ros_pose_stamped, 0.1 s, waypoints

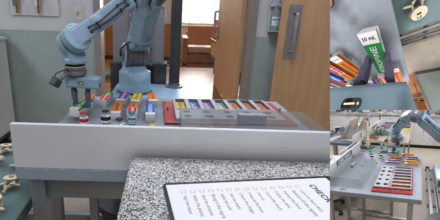R 539 -134 904, 0 0 -100, -16 -99 0, 29. Base. Camera 1495 142 1189, -95 0 -30, -1 100 3
pose: {position: {x: 0.5394, y: -0.1344, z: 0.9041}, orientation: {x: -0.997, y: 0.080, z: -0.001, w: 0.001}}
gripper: {position: 0.0294}
base: {forward: 0.0000, left: 0.0000, turn_left: 0.000}

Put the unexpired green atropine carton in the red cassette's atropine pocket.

pose: {position: {x: 0.5335, y: -0.1095, z: 0.9368}, orientation: {x: -0.997, y: 0.079, z: -0.001, w: 0.003}}
gripper: {position: 0.0280}
base: {forward: 0.0000, left: 0.0001, turn_left: 0.000}
